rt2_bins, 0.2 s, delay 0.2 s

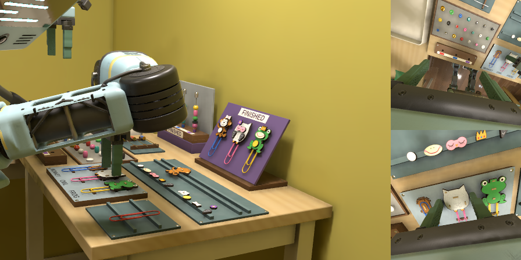R 435 -122 27, 0 1 -100, -10 -99 -1, 59. L 425 193 264, 0 0 -100, 0 -100 0, 110. Base. Camera -38 -1115 346, 57 80 -20, 82 -57 5

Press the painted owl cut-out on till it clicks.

0 128 128 128 128 128 128 208 128 128 128 128 128 128 0 128 128 128
